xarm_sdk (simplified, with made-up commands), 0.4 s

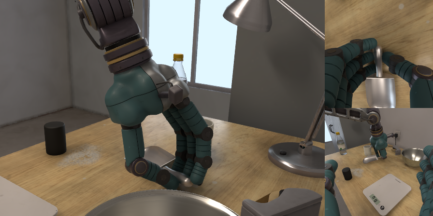R 670 -174 260, 65 76 -7, 76 -65 -3, 202, tips 0 -119 232, 37 116 235, 0 116 235, -37 116 235. L 1005 182 37, 35 19 -92, -36 -88 -32, 16, tips 0 21 231, 37 -16 233, 0 -23 235, -37 -17 233. Camera 1271 -297 340, -52 80 -29, 83 55 3
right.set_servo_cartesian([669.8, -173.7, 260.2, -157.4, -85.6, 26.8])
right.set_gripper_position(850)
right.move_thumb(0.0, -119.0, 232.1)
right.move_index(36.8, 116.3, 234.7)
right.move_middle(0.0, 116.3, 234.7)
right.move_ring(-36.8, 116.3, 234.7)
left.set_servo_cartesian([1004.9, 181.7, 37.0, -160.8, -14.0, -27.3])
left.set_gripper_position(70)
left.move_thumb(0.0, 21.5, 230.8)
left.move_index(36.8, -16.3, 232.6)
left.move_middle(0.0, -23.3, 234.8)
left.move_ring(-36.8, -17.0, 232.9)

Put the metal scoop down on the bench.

right.set_servo_cartesian([669.9, -173.5, 260.1, -158.1, -85.6, 27.5])
left.set_servo_cartesian([1004.5, 183.5, 36.8, -160.8, -13.9, -27.3])
left.set_gripper_position(8)
left.move_thumb(0.0, -1.6, 220.9)
left.move_index(36.9, -8.2, 228.7)
left.move_middle(0.0, -2.3, 225.8)
left.move_ring(-36.9, -6.0, 228.9)
